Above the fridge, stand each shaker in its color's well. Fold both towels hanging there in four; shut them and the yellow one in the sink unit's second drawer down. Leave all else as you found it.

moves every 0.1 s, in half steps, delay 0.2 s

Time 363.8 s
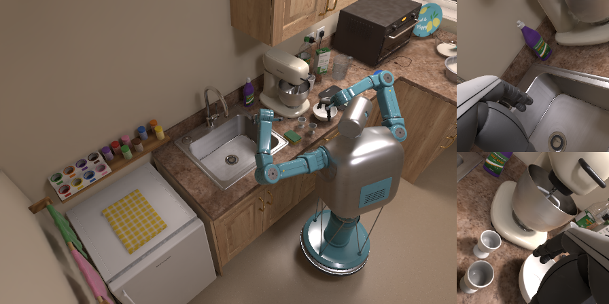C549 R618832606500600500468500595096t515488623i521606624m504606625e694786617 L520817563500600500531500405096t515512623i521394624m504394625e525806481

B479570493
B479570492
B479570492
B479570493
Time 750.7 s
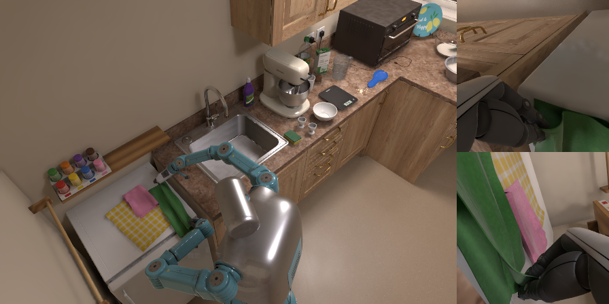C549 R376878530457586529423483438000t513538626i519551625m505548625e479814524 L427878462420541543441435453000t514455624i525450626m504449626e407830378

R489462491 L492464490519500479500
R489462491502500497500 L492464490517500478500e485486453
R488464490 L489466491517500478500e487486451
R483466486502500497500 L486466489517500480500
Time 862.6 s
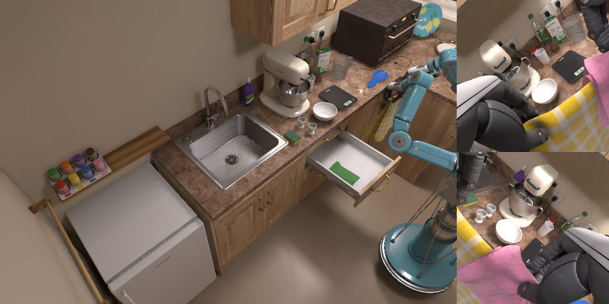C549 R716774587496600493431503572004t516540623i522558625m505558625e785777587 L685775563508600502556498417002t518458623i522442625m504440624e670774493

hold
hold
hold
hold
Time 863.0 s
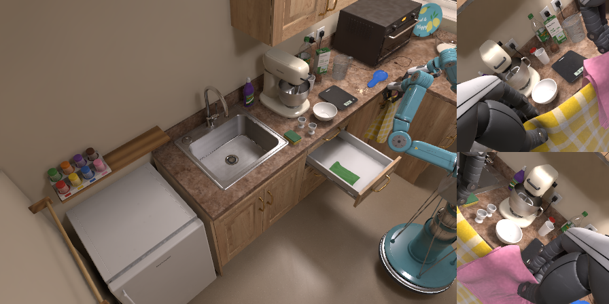C549 R715775587496600493431503572004t516540623i522558625m505558625e785777587 L685775563508600502556498417002t517458623i522442625m504440624e670774493

hold
R500502500 L500502500
R500508500e499508502 L500510500e501512506
R499518502e500518504 L499518502e502524508
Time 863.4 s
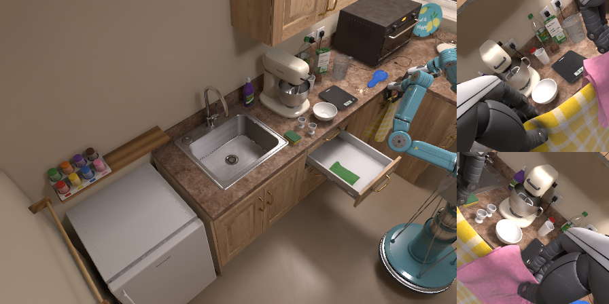C549 R715775587496600493431503572004t516540623i522558625m505558625e785776587 L685775563508600502556498417002t517458623i522442625m504440624e670774493

R499526502e498524506 L499526502e501532510
R499532502e500530507 L499530502e499536509
R500538500e499536509 L500538500e499544509
R500544500e501540510 L500546500498500499500e496546507
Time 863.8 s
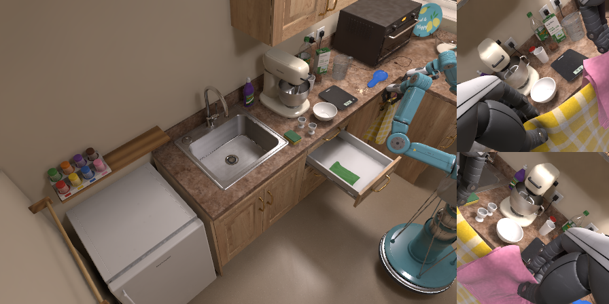C549 R715778588496600493431502572004t516540623i522558625m505558625e785780587 L685778563508600502556497417002t517458623i522442625m504440624e671779494

R499552502e504544512 L500552500e492546502
R499550502e504542512 L499550502e488542500
R500546500498500499500e501540513 L500546500e488540500
R500542500e500538512 L500542500e489538502
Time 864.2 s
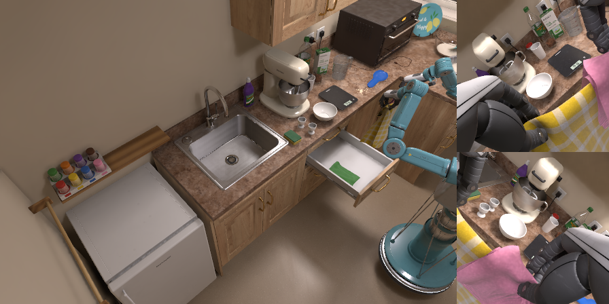C549 R715788588496600493431502572004t516539623i522558625m505558625e785789590 L685788563508600502556497417002t517458623i522442625m504440624e670789496

R500542500e500538512 L500540500e489536502
R500540500e500536512 L500540500e489536502
R500538500e500536512 L500540500e489536502
R500538500e500534512 L500538500e490534505
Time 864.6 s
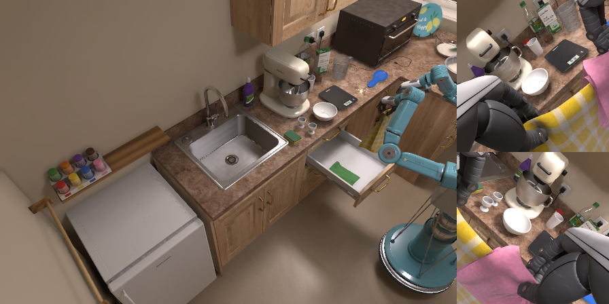C549 R715798588497600492431503572004t516539623i522558625m505558624e785797592 L685798563508600502556497417002t517458623i522442625m504440624e667797496

R500542500e500536514 L499540502e488536504
R499544502e500538514 L499544502e486538503
R499542502e499538513 L500542500e488538504
R500538500e499536513 L500540500e488536504
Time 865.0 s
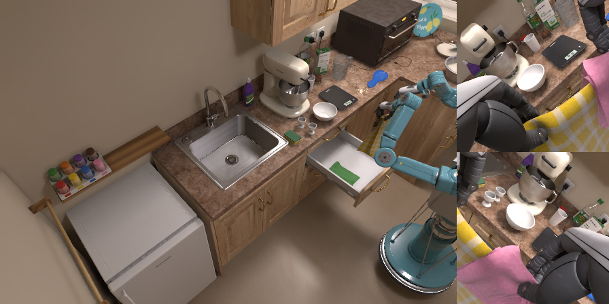C549 R715807588497600493431503572004t516539623i522558625m505558624e785805595 L685807564508600502556497417002t517458623i522442625m504440624e665805496

R500540500e499534513 L500540500e488534504
R500540500e499534513 L500540500e488534504
R500538500e499534513 L500540500e488534504
R500540500e499534513 L498538499e488532504
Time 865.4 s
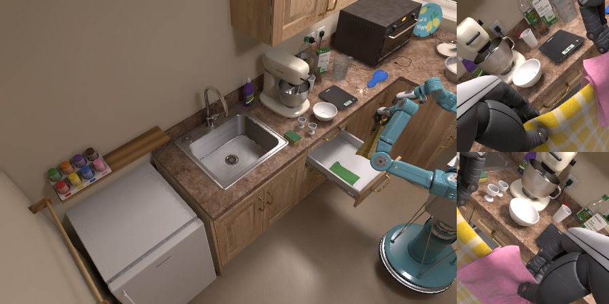C549 R715816588497600492431503572004t516539623i522558625m505558624e785813598 L685816564508600502556497417002t517458623i522442625m504440624e662813497

R500540500e500532514 L498538499e488532504
R500534500e497530515 L500536500e488530507
R500538500e497532515 L500538500e486532507
R500544500e496536517 L500542500e486534507
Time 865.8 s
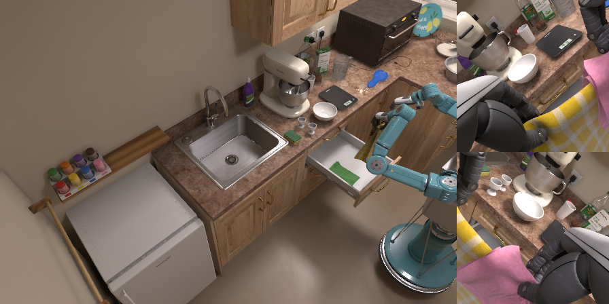C549 R715824588497600492431503572004t516539623i522558625m505558624e785820601 L685824564508600502556497417002t517458623i522442625m504440624e659821498

R500544500e496538517 L500544500e486536507
R500542500e496536517 L500544500e486536507
R500542500e496534517 L500542500e486534507
R500544500e496536517 L500542500e486534507
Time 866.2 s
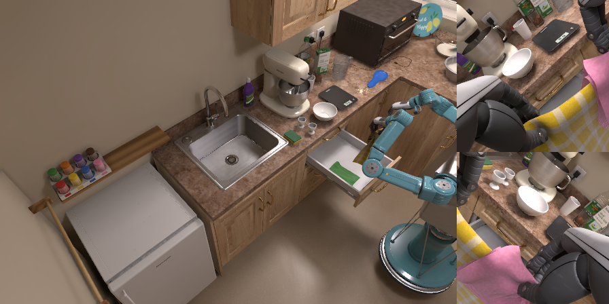C549 R715833588497600492431503572004t516539623i522558625m505558624e784828604 L685833564508600502556497417002t517458623i522442625m504440624e656828499

R500544500e496536517 L500544500e486534507
R500542500e496534517 L500542500e486534507
R500540500e495532516 L500540500e486532507
R500540500e495532516 L501540498e486532507
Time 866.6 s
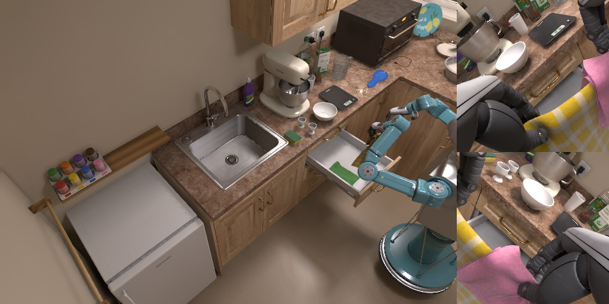C549 R715843588497600492431503572004t516539623i522558625m505558624e783835608 L685843564508600502556497417002t517458623i522442625m504440624e653836500

R501538498e495530516 L501538498e486532507
R501536498e495530516 L500538500e487530509
R503534499e495528516 L500536500e487528509
R503530499e493526515 L501530498e488526511
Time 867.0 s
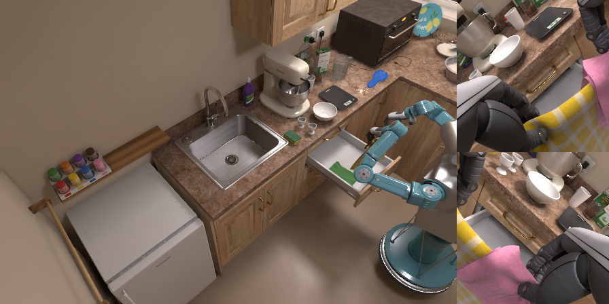C549 R715851588497600493431503572004t516539623i522558625m505558624e782842612 L685851563508600502556497417002t517458623i522442625m504440624e650843502

R501522498e490522512 L501520498e490520512
R501514498e493512507 L501512498e493512507
L501506498
R501500498 L502500497
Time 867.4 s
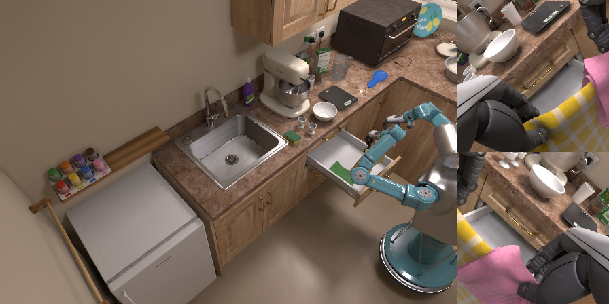C549 R715858588497600492431503572004t516539623i522558625m505558624e780848615 L685858563508600502556497417002t517458623i522442625m504440624e647849504

L501502498500500500500
R499504502500500500500
hold
R500500500
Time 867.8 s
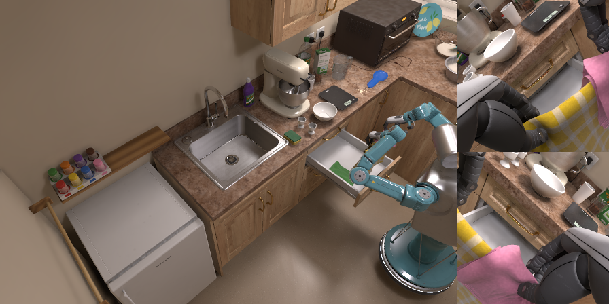C549 R715858587497600493431503572004t516539623i522558625m505558624e780848615 L686858563508600502556497417002t517458623i522442625m504440624e647849504

hold
hold
hold
hold
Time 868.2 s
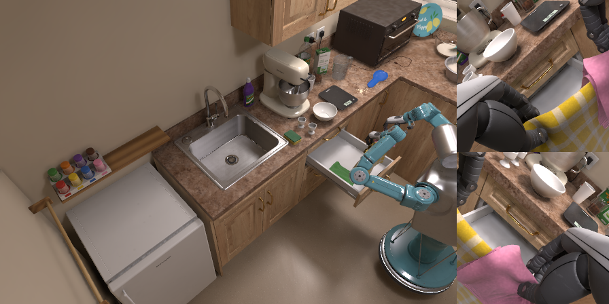C549 R715858587496600493431503572004t516539623i522558625m505558624e780848615 L685858563508600502556497417002t517458623i522442625m504440624e647849504

hold
hold
hold
hold
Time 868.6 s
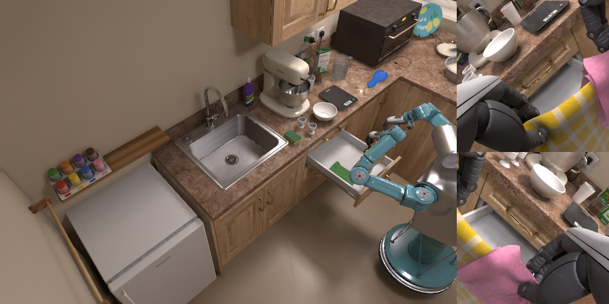C549 R715858587496600493431503572004t516539623i522558625m505558624e780848615 L685858563508600502556497417002t517458623i522442625m504440624e647849504

hold
R505504503 L505502503
R510508507e521494509 L510506507e503488499
R518510509e536488511 L517510511e503480499
R523512512e543486514 L523514512e504476500
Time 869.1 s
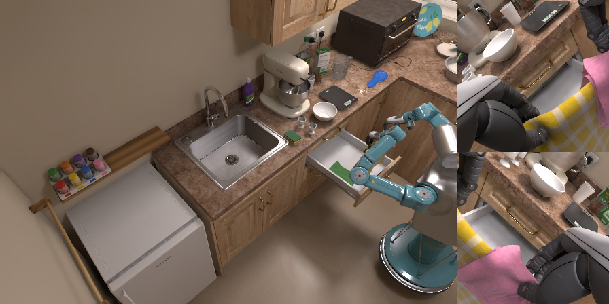C549 R716859588496600493431503572004t516539623i522558625m505558624e781848615 L686859563508600502556497417002t517458623i522442625m504440624e647849505

R526516515e546488513 L526516515e508476505
R524516515498498499500e546488510 L524516515498500499500e506478506
R518516512e538492508 L516516513e505484503
R509518508e526496505 L506518509e500490496
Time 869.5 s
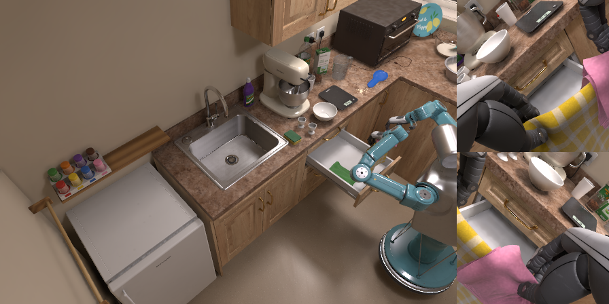C549 R721862591496600493431503572004t516539623i522558625m505558624e789846618 L691862566508600501556497417002t517458623i522442625m504440624e648844505

R495520504e513492501 L493520503e495492482
R484522502e503488499 L484522499e490494472
R479524499e494496498 L478524498e487504475
R478524500 L477524499
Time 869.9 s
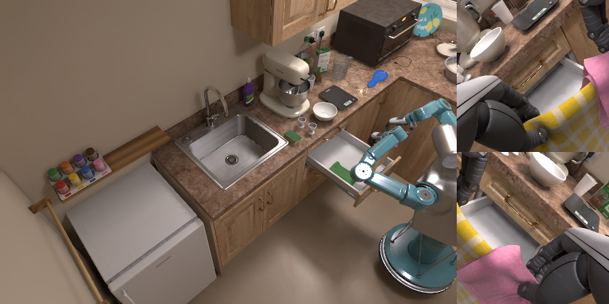C549 R722866592497600492430504572004t516539623i522558625m505558624e795844619 L691866567508600501556496418002t517458623i522442625m504440624e648842504

R477524499 L477524499
R478524498 L478522498
R478524498 L478522498
R478524500 L478524500
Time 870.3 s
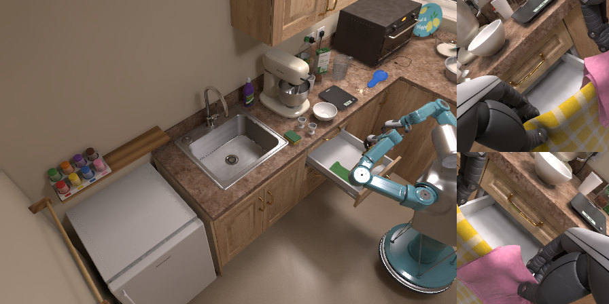C549 R717871592497600492430504572004t516539623i522558625m505558624e793845618 L687871567508600501556496417002t517458623i522442625m504440624e645844499

R478524500 L479526503
R479526503 L479526503
R481526504 L481526504
R481526504 L481524504
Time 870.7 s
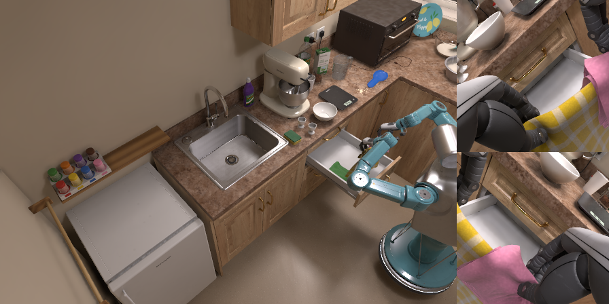C549 R712876592497600492430504572004t516539623i522558625m505558624e790847618 L682876567508600501556496417002t517458623i522442625m504440624e643848496

R481526504 L481524504
R481526507 L480526506
R481524507 L480526506
R482524505 L481526504
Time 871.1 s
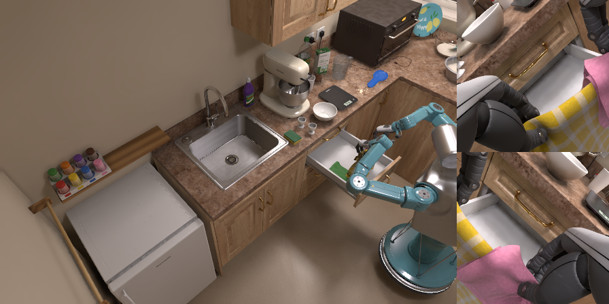C549 R708882593497600492430504572004t516539623i522558625m505558624e787851618 L678881568508600501556496417002t517458623i522442625m504440624e642851494

R483524504 L483522504
R483520504 L485520505
R489514502 L489514502
R493510503 L493510500
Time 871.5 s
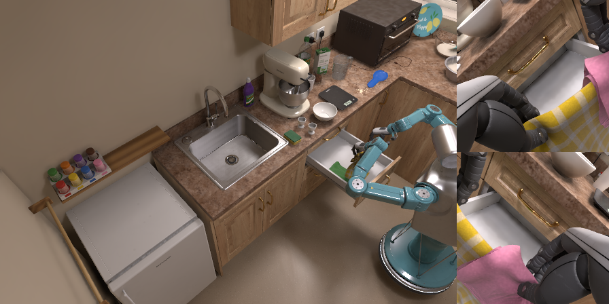C549 R704887594497600492430504572004t516539623i522558625m505558624e785854617 L674887570508600501556496417002t517458623i522442625m504440624e641855491

L497504501
hold
hold
hold
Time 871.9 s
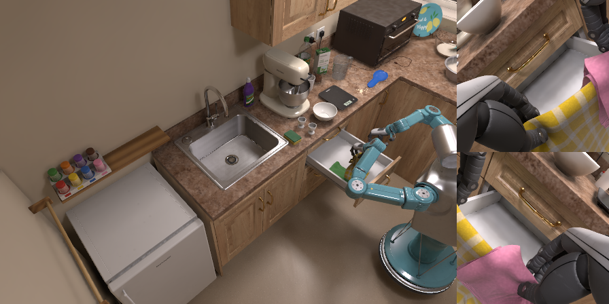C549 R703889595497600492430504572004t516539623i522558625m505558624e784855617 L673889570508600501556496417002t518458623i522442625m504440624e641856490

hold
hold
hold
hold
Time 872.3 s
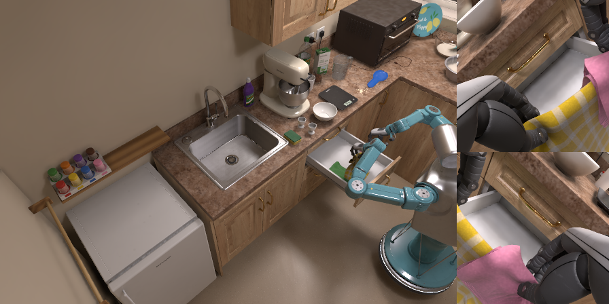C549 R703888595497600492430504572004t516539623i522558625m505558624e784855617 L673889570508600501556496417002t518458623i522442625m504440624e641856490

hold
hold
hold
hold
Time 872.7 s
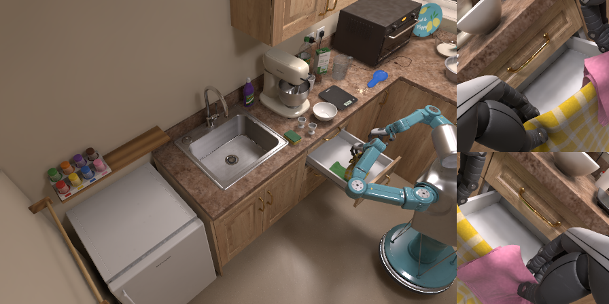C549 R703888595497600492430503572004t516539623i522558625m505558624e784855617 L673888570508600501556496417002t518458623i522442625m504440624e641856490

R500498500
R501494498 L501494498
R502488494 L500488496
R502482489 L501482491
R501476487 L501476487e498482489
